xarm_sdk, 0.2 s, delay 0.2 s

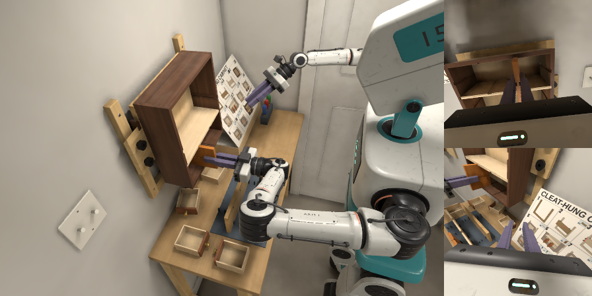R 567 -305 307, 65 54 -53, 64 -77 0, 26. L 618 35 296, 100 3 -1, -3 100 -1, 12. Base. Camera 239 642 1040, 33 -63 -70, -93 -36 -11
right.set_servo_cartesian([566.8, -304.9, 306.7, -179.8, -58.1, 39.4])
right.set_gripper_position(171)
left.set_servo_cartesian([618.3, 35.4, 295.5, -139.6, 89.4, -138.2])
left.set_gripper_position(77)
base.move(0.0, 0.0, 0.0)

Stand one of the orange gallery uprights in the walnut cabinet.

left.set_servo_cartesian([660.8, 36.0, 295.5, -137.7, 89.4, -136.4])
left.set_gripper_position(0)
base.move(0.2, 0.0, 0.0)
